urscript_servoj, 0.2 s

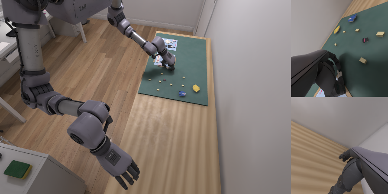R joints 1 26 110 22 -73 9, 486 -386 1040, 0 0 -100, 100 0 0, 96, tips 15 -12 123, 26 105 124, 5 106 125, -16 106 122, -40 102 103. L joints -26 13 96 -9 -38 15, 300 390 833, -7 20 -98, -99 -9 6, 12, tips 15 -27 108, 23 -65 110, 5 -44 74, -11 -40 66, -27 -38 59. Torso joints 720. Base. Camera 627 -488 1654, -31 53 -79, 84 53 3
servoj([0.0157, 0.4529, 1.9253, 0.3795, -1.2664, 0.1598]) # right
rq_move(0) # right
set_thumb([0.015, -0.012, 0.123]) # right
set_index([0.026, 0.105, 0.124]) # right
set_middle([0.005, 0.106, 0.125]) # right
set_ring([-0.016, 0.106, 0.122]) # right
set_little([-0.040, 0.102, 0.103]) # right
servoj([-0.4507, 0.2198, 1.6669, -0.1645, -0.6671, 0.2691]) # left
rq_move(222) # left
set_thumb([0.015, -0.027, 0.108]) # left
set_index([0.023, -0.065, 0.110]) # left
set_middle([0.005, -0.044, 0.074]) # left
set_ring([-0.011, -0.040, 0.066]) # left
set_little([-0.027, -0.038, 0.059]) # left
set_torso([0.720])
set_base([0.000, 0.000, 0.0000])

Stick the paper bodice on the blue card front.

servoj([-0.4495, 0.2191, 1.6626, -0.1653, -0.6640, 0.2693]) # left
rq_move(241) # left
set_thumb([0.015, -0.032, 0.108]) # left
set_index([0.022, -0.060, 0.110]) # left
set_base([0.000, 0.000, -0.0003])
